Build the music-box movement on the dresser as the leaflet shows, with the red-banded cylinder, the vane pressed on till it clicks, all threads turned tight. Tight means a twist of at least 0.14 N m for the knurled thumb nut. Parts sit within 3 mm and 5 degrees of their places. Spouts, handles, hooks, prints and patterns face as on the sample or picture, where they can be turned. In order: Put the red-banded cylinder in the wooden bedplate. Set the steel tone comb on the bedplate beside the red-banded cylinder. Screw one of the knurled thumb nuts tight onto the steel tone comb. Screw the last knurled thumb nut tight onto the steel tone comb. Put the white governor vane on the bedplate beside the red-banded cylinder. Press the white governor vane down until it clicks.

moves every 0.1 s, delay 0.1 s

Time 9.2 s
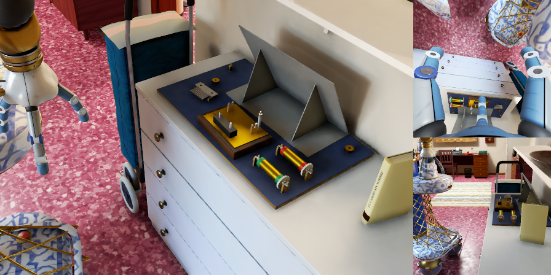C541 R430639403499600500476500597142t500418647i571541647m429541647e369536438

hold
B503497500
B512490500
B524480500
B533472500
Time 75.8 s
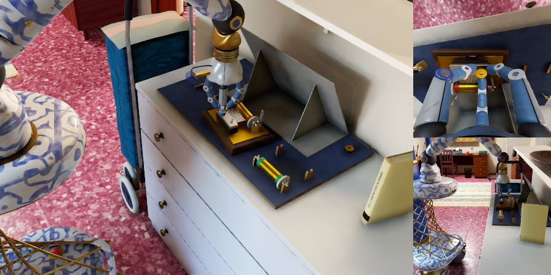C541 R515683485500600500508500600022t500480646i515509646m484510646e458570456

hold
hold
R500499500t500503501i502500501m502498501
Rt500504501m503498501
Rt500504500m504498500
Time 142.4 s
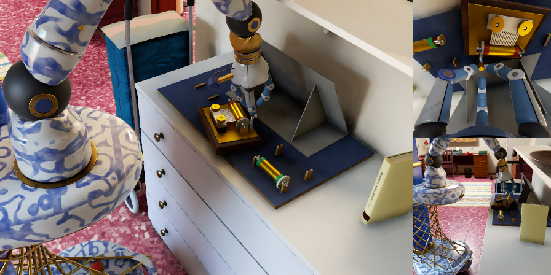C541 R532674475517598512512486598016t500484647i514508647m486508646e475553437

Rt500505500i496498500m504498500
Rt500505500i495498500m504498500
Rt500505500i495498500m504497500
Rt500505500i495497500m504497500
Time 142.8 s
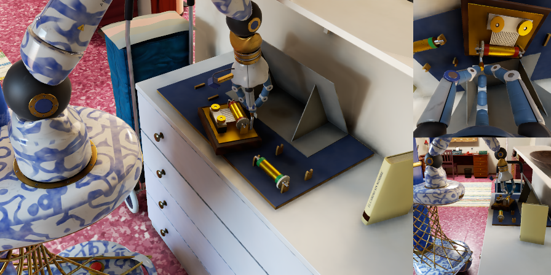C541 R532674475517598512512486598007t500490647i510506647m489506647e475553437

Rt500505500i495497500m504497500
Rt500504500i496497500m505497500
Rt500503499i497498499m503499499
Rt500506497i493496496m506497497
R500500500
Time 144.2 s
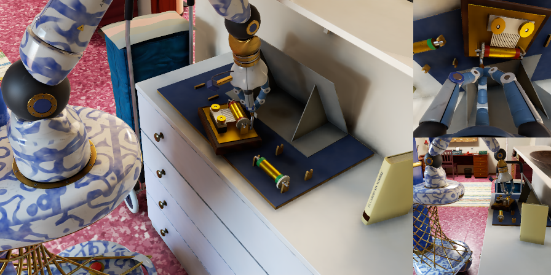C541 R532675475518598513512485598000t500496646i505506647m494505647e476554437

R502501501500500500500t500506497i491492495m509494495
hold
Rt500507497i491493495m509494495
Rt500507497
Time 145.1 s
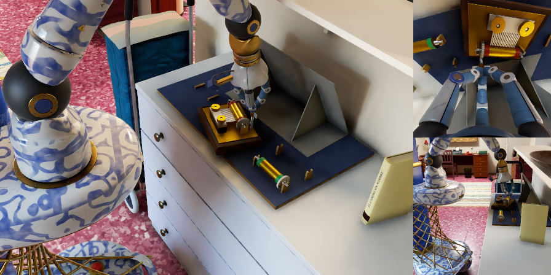C541 R533674475517598513512485598000t500494647i506505648m493504647e474553436

R495468496t500487500i510504499m491505499
R486463491t500481499i517509499m484509499
R477462485t500481500i517509500m484509500
R471472479
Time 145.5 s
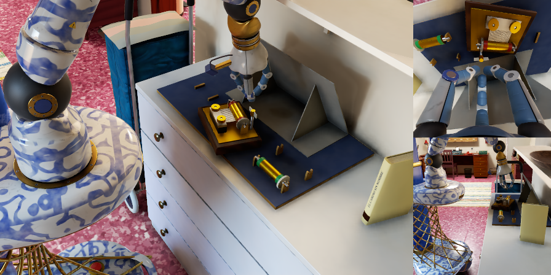C541 R530662473517598513512485598015t500483647i513507646m487508646e467547432

R471485478
R477493483
R485497490
R492499496
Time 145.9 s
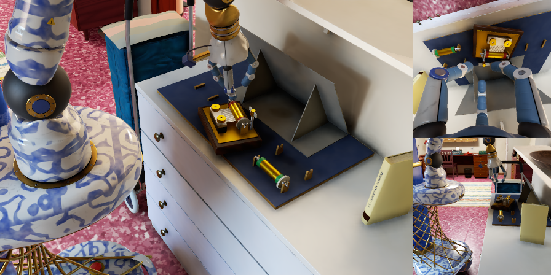C541 R517653465517598513512485598040t500472647i524514647m476514646e452540424

hold
hold
hold
hold
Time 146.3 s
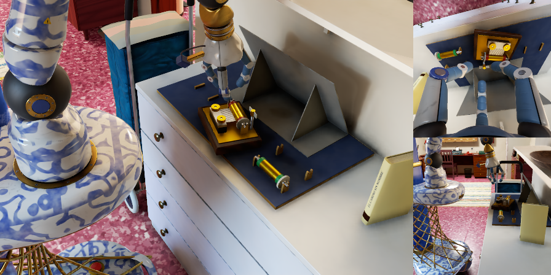C541 R516653464517598513512485598040t500472647i524514647m476514646e451540424

R506504503t500505500i496498500m504498500
R513509508
R523517516t500505500i496498500
R530524521t500503500i496498500m504498500
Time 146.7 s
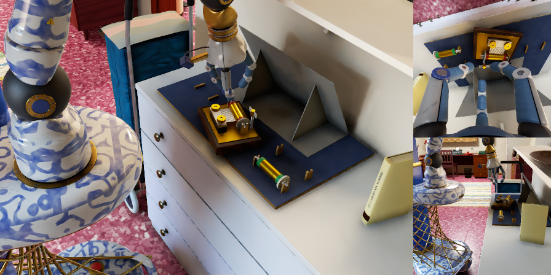C541 R519655466517598513512485598034t500476647i522512647m478512646e455541426

R530531520499500500500t500504499i495497498m505497499
R525533517t500501500i498499500m501500500
R515528511t500504499i496498499m504498499
R507520505t500499501i501501501m499500501
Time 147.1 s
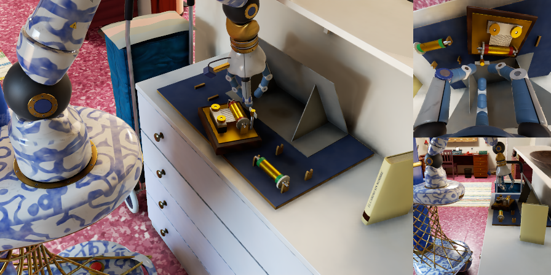C541 R531668474516598511512487598025t500480646i517510646m482510646e471550434

R502509501
R500503500i502501501
hold
hold
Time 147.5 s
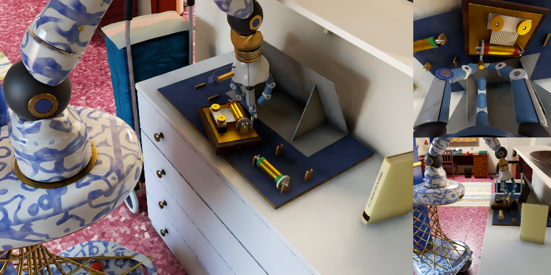C541 R533673475516598512512486598026t500479647i518510646m482510647e475553436

R500503500
R500507500501500499500
R500509500
R499509500
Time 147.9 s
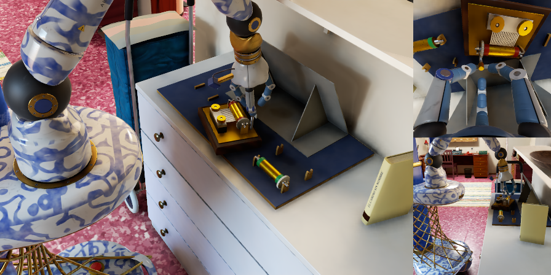C541 R533675475517598512512485598026t500479647i518511647m482510647e476554437

R500508500
R500506500
hold
hold
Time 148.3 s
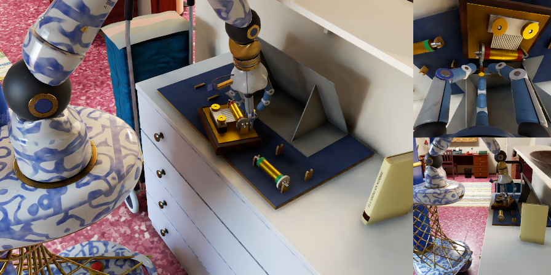C541 R533678475517598512512485598026t500479647i518510647m482510647e477555438

R500500500t500504500i497498500m503499500
Rt500506500i495497500m505498500
Rt500506500
Rt500506500i495497500m505497500
Rt500506500i495497500m505497500
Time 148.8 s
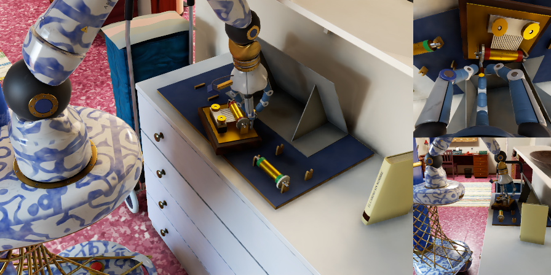C541 R532678475517598512512485598017t500484647i514508647m485509647e477555438

Ri495497500m505497500
Rt500506497i493496496m507496496
Rt500512493i487493491m514491490
Rt500510494i490495493m512492492
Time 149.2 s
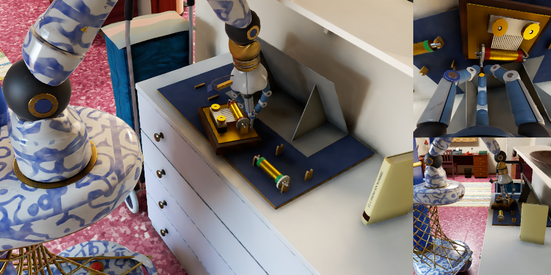C541 R532678475517598512512485598009t500488648i510505647m488507648e477555438

Rt500508496i493498496m509493494
Rt500509495i491497495m512492492
Rt500511494i489496494m513491491
Ri488496493m514490490
Rt500512493m514489490
Ri487496492
Rm515489489
hold
R500499500500501500500t500514492i484495490m517487487
R500499500500504500500t500516491i482493489m519486486
R500498501500508500500t500518490i480492487m521484484
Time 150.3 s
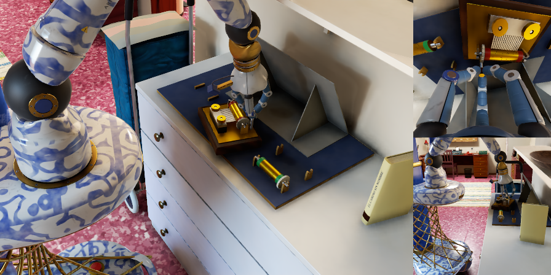C541 R532679475517598512512486598007t500489646i509504645m489507646e477556438

R500498501500509500500i480493487m521484483
R500499501500509500500
R500499501500509499500i480495488
R500499501500509499500
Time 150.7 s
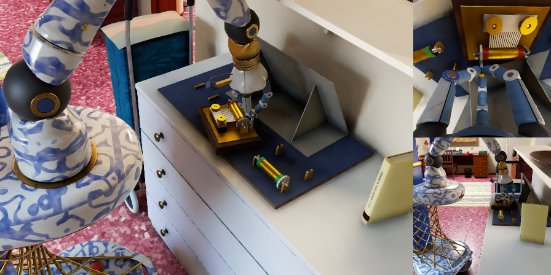C541 R532679475518598510524486596006t500489646i509503645m489507646e476556441

hold
R500499500501502500500i479497488m521483483
hold
hold
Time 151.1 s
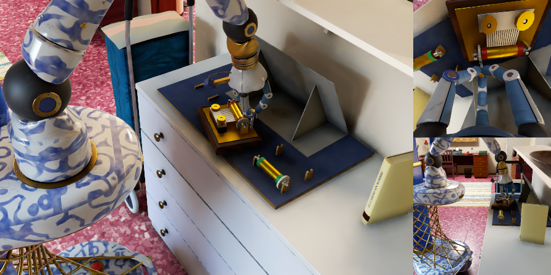C541 R532679475519598509532485594006t500490646i509502645m489507646e475555442

R500498501
Ri479499489m521482483
R500497501
R500496501
R500495500
R500494500i479500488m521481481
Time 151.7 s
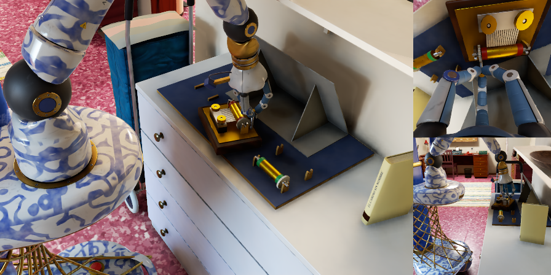C541 R532678475519598509532486594006t500490645i509502645m488507646e475555442

hold
R500501500t500512493i483492488m520492488
R500502501i482492487m521492487
hold
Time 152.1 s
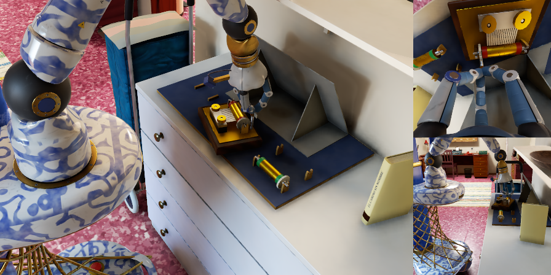C541 R532677475519598509532485594000t500495643i508502644m490502645e474554442

Rt500511493m521492486
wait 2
R500502501
R500501501t500506496i487495491m516495490
Rt500493501i500502498m503502498
Rt500483503i511509502m491509501
Rt500482504i513511503m488511503
R500500500t500487503i513511504m487509503
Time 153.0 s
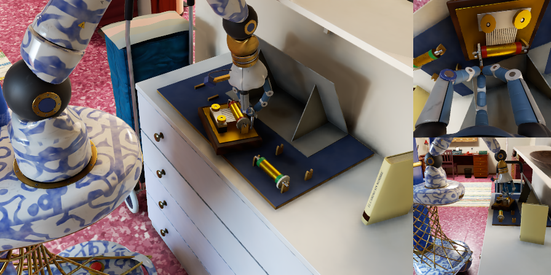C541 R532677476519598509532485594014t500484645i513506644m487507644e474555442

Ri510507502m493504501
Rt500498500i504502500m498501500
Ri500499500
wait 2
R500494500
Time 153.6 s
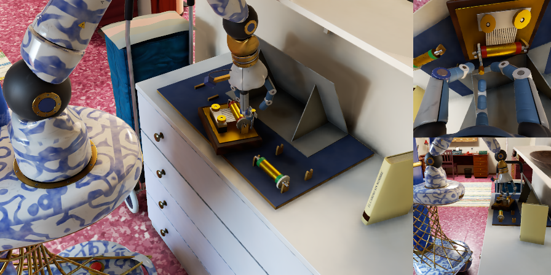C541 R532677475519598509532485594035t500475647i522513647m478512646e474555442

R499486500t500497500i502501500m498502500
R498477498
R496469496m498501500
R487463491i501501500
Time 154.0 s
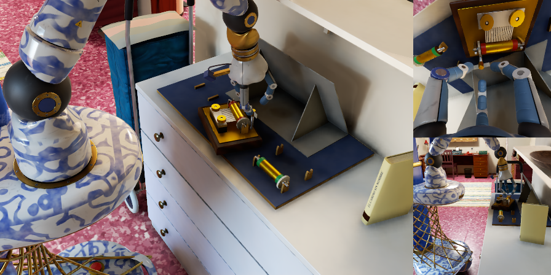C541 R532671475519598509532485594038t500473647i523513647m477514646e471552440

R477462485
R471472479499500500500
R471484477
R477493483
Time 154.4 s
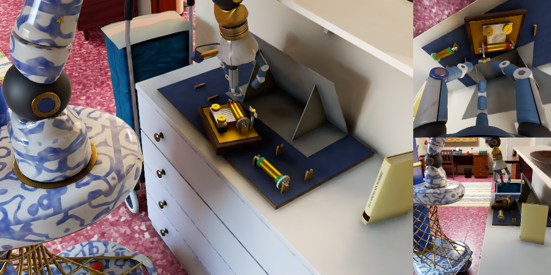C541 R522656468520598509532485594040t500472647i524514647m476514646e454541429

R484497490
R492499495
hold
hold
